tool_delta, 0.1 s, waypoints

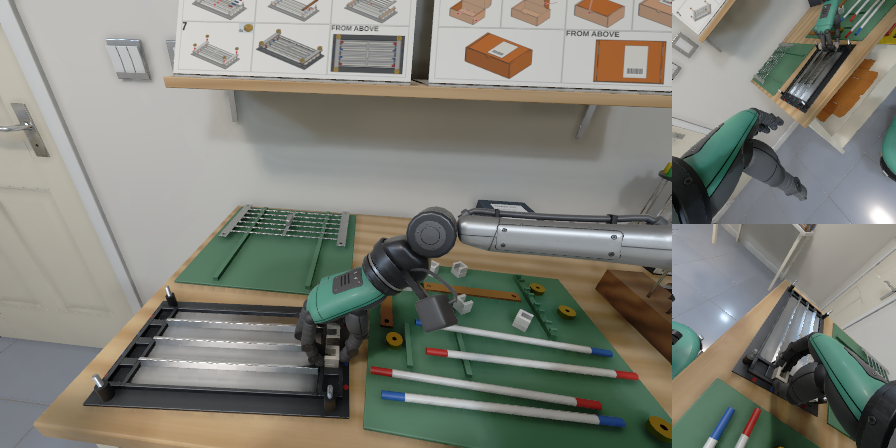R 4 350 251, -2 100 -4, -100 -2 4, 18, tips 14 30 124, 23 63 125, 6 63 125, -10 43 56, -22 42 51. L -403 186 47, -1 100 0, -42 -1 -91, 96, tips 15 12 123, 21 -106 124, 4 -106 125, -13 -107 122, -28 -104 102. Base. Head -6 14. Camera 1197, 1 49 87, 100 -3 0

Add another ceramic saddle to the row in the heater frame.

R500500501500500500503t500499500i500502500m500501500r500499500l501498502 L500500500500499500500 B500500500 E501499
